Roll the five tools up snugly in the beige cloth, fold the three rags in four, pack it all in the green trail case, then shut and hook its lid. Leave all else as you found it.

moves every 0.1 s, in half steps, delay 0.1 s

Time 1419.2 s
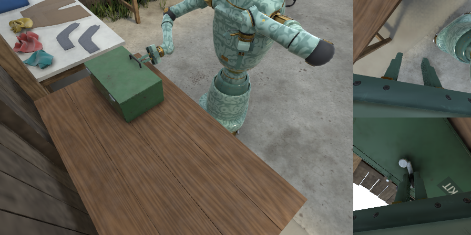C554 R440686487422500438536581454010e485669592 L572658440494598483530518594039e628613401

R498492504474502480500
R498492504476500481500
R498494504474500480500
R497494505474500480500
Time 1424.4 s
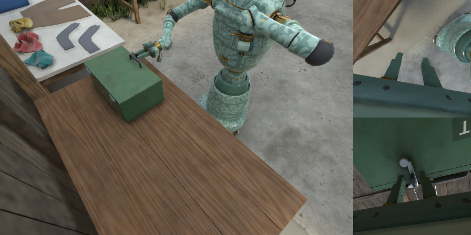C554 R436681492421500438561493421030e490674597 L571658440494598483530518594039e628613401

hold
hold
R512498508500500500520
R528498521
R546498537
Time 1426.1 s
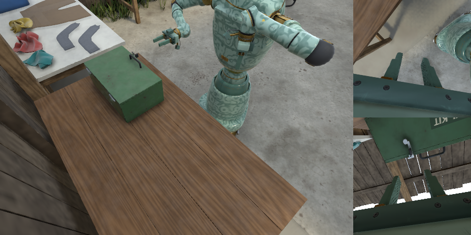C554 R466674515421500439561493421050e498665620 L571658440494598483530518594039e628613401

hold
hold
hold
hold
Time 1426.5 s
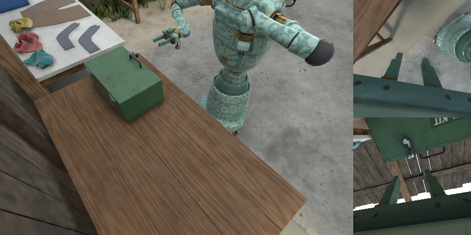C554 R466673515421500439561493421050e498665620 L571658440494598483530518594039e628613401

hold
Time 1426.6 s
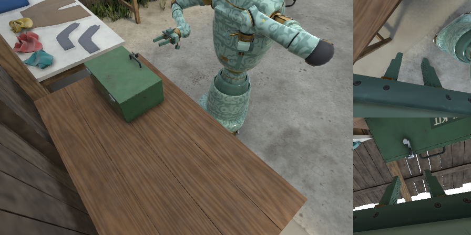C554 R466673515421500439561493421050e498665620 L571658440494598483530518594039e628613401

hold
hold
hold
hold
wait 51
done
